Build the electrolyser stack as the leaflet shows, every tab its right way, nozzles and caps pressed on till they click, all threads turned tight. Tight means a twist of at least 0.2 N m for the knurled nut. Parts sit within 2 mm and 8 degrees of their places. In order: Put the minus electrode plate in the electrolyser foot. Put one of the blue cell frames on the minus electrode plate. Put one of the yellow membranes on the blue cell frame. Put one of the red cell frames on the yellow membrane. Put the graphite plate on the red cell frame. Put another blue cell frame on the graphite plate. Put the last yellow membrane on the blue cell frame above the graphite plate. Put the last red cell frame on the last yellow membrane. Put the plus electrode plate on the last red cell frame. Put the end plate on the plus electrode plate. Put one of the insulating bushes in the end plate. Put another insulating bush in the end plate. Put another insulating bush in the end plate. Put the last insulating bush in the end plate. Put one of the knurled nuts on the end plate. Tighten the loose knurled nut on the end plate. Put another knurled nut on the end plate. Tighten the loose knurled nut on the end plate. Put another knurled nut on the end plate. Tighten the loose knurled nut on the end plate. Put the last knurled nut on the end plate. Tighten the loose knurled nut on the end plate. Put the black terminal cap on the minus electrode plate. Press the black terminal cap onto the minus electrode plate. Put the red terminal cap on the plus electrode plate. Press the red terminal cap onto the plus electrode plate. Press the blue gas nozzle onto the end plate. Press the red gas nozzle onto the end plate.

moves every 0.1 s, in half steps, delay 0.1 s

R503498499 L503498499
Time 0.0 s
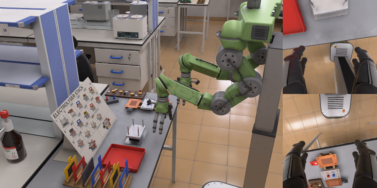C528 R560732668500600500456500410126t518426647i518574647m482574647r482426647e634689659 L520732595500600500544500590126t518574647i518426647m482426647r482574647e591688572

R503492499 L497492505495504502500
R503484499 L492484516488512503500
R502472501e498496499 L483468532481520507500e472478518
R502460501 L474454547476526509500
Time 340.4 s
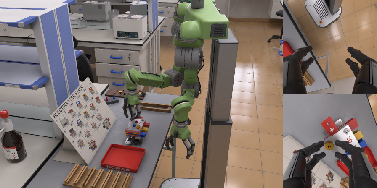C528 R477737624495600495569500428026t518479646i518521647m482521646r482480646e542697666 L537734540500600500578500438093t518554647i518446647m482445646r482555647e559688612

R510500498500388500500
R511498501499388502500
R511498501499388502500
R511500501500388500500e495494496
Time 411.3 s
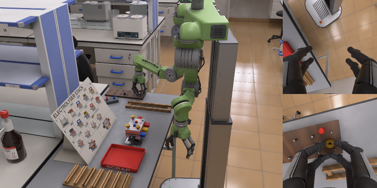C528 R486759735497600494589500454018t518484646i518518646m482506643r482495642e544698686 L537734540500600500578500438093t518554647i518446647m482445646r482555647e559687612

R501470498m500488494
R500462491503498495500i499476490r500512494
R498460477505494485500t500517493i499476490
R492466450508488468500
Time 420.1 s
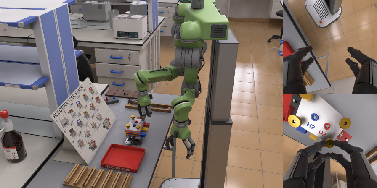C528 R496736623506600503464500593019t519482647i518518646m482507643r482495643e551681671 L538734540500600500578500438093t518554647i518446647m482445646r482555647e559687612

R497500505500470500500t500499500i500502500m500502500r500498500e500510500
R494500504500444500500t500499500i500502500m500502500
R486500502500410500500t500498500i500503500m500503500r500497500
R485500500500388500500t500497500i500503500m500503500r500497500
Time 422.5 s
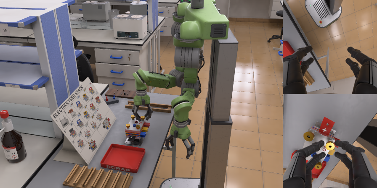C528 R493736619502600494595500531026t519479646i518521646m482521646r482479646e548699669 L537734540500600500578500438093t518554647i518446647m482445646r482555647e559687612

R508498506500380500500
R512500508500380500500
R515498509500380500500
R514498509500406500500
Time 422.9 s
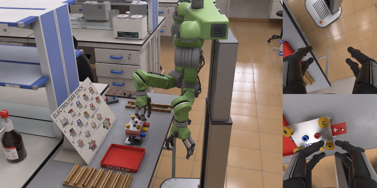C528 R495736621506600498535500594026t519479646i518521646m482521646r482479646e547699668 L537734540500600500578500438093t518554647i518446647m482445646r482555647e559687612

R508500506500452500500
hold
hold
hold
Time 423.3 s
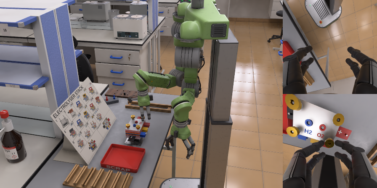C528 R497736622507600501493500600026t519479646i518521646m482521646r482479646e548698669 L538734540500600500578500438093t518554647i518446647m482445646r482555647e559687612

R500498500500506500500t500505500i500495500m500496500r500505500
R501498498500510500500
R502500496500518500500i500495500m500496500
R502500496500530500500t500499500i500500499m500496500r500504500
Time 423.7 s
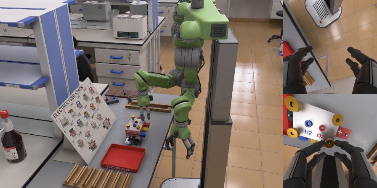C528 R496736622507600500496500600022t519481647i518519647m482518646r482482647e548697669 L537734540500600500578500438093t518554647i518446647m482445646r482555647e559687612

R500500491500562500500t500505498i500492497m500495498r500506498
R497500488500594500500t500515494i500479491m500482492r500518492
R493500486500610500500t500524489i500469484m500473485r500528484
R491500487500614500500t500524489i500466483m500474486r500526485
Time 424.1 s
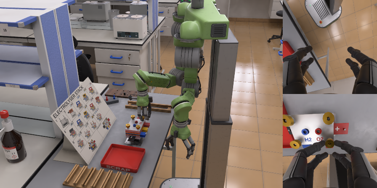C528 R496736620506600498539500592020t519482646i518518646m482511644r482490644e548696669 L537734540500600500578500438093t518554647i518446647m482445646r482555647e559687612

R489498490499614502500m500480489r500520489
R488498492499614502500t500522490i500468484m500482490r500518490
R485500495500614500500t500521490i500469485m500483491r500517491
R485500500500612500500t500520491i500470486m500484492
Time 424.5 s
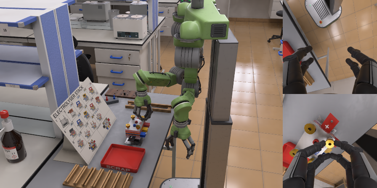C528 R493736617502600494598500522018t519484646i518517646m482506642r482495642e549693669 L537734540500600500578500438093t518554647i518446647m482445646r482555647e559687612

R486498502499612502500r500516491
R485498504501614503500t500519492i500471487m500485493r500515492
R485500509500614500500
R488500512500614500500i500472487m500486493
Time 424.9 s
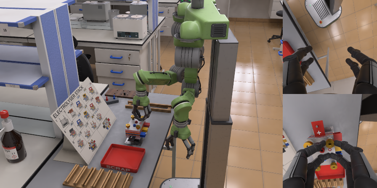C528 R490736618496600495582500442018t519484646i518518646m482506642r482495642e549690670 L538734540500600500578500438093t518554647i518446647m482445646r482555647e559687612

R491500514499614502500t499518492r500514493
R493500515501614503500i500473487m500487493
R497500516500612500500t500517493i500474489m500487494r500513494
R499500517500614500500m500488494
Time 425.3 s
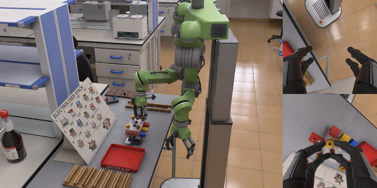C528 R488736621493600500512500401018t518483646i518517646m482506642r482495642e550686670 L538734540500600500578500438093t518554647i518446647m482445646r482555647e559687612

R501500516500614500500
R506500516500614500500i500475489r500512494e502486501
R509500515502614501500t499517493m500489494e500496500
R512500512502614501500e500500500
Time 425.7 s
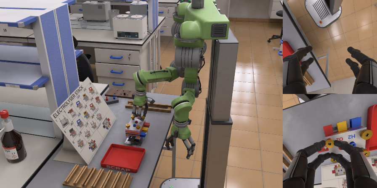C528 R489736624495600504443500418018t519483646i518517646m482506642r482495643e550683671 L538734540500600500578500438093t518554647i518446647m482445646r482555647e559687612

R514500509500614500500t500516493i500477490m500490495r500511494e500496500 Le500502500
R515500507500614500500e500498500
R515500505500614500500e500500500
R515500500500614500500r500510495e500500500
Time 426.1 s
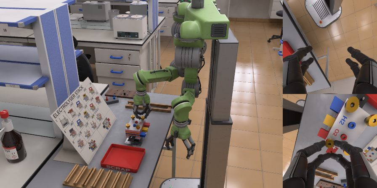C528 R492736626500600507400500499018t519483647i518517646m482506642r482495643e551682671 L538734540500600500578500438093t518554647i518446647m482445646r482555647e559687612

R515500496500614500500e500500500
R514500493500614500500e500496500 Le500502500
R513500491500614500500e500500500
R511500490500606500500e500494500 Le500504500
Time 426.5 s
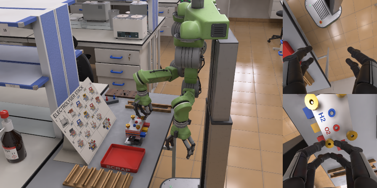C528 R495736625504600505425500566018t519482647i518517646m482506642r482495643e551682671 L538734540500600500578500438093t518554647i518446647m482445646r482555647e559687612

R505500494500566500500e500496500
R503500499500524500500e500498500
R502500501
hold
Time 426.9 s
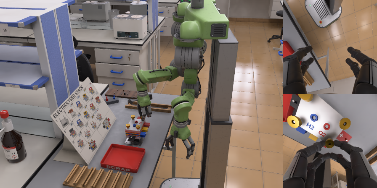C528 R496736623506600503466500594018t519482647i518517646m482506642r482495643e551681671 L537734540500600500578500438093t518554647i518446647m482445646r482555647e559688612

Rt500513495i500482493m500492496r500508496
R501500503500496500500t500504499i500494498m500497499r500503499
R501500503500488500500t500499500i500501500m500501500r500499500
R500500504500476500500t500499500m500501500r500499500
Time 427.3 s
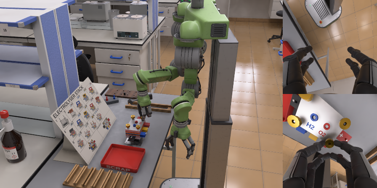C528 R496736623506600503462500593020t519481647i518518646m482507643r482494643e551682671 L537734540500600500578500438093t518554647i518446647m482445646r482555647e559688612

R497500505500460500500t500498500i500502500m500502500r500498500
R490500502500428500500t500498500i500502500m500502500r500498500
R484502501501396498500t500498500i500503500m500503500r500498500
R485500500501382498500i500502500m500504501r500496501e489524490
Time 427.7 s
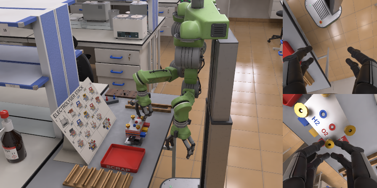C528 R494737624504600506422500563025t519479647i518520647m482509643r482492643e549684670 L538734540500600500578500438093t518554647i518446647m482445646r482555647e559688612

R488498501500378500500t500501500i500501500m500508502r500491502e495530496 Le499492502
R491500500500378500500m500508503r500490503
R491498500500380500500m500508502r500491502
R492500498500380500500t499500500m500505502
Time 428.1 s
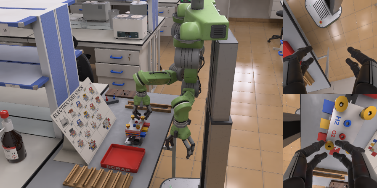C528 R492737624499600507401500490026t519479647i518521647m482517645r482484645e549688669 L537734540500600500578500438093t518554647i518446647m482445646r482555647e559687612

R493500497500378500500m500503501r500497501
R494500493500378500500
R496500494500378500500
R497500492501380498500m500501500
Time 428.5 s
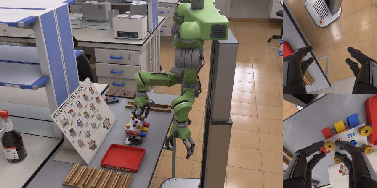C528 R490736623494600504445500416026t518479647i518521647m482520646r482479647e549693669 L537734540500600500578500438093t518554647i518446647m482445646r482555647e559687612

R500500491501380498500
R502498492500378500500
R503498493500378500500
R505500494500380500500
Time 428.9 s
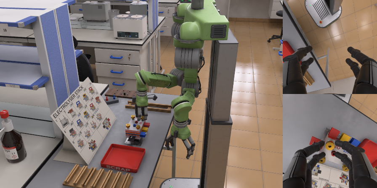C528 R490736621493600498531500405026t518479647i518521647m482521646r482479647e549697670 L537734540500600500578500438093t518554647i518446647m482445646r482555647e559687612

R506500492500380500500
R508500493500378500500
R509500495500378500500
R511500501500380500500e496494498
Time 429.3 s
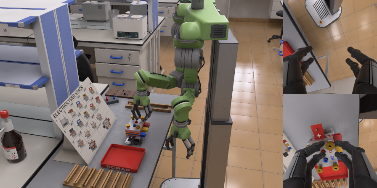C528 R491736619498600493597500475026t518479647i518521647m482521646r482479647e548701669 L537734540500600500578500438093t518554647i518446647m482445646r482555647e559687612

R510500502500380500500
R510498502500378500500
R509500504500378500500
R508500506500380500500
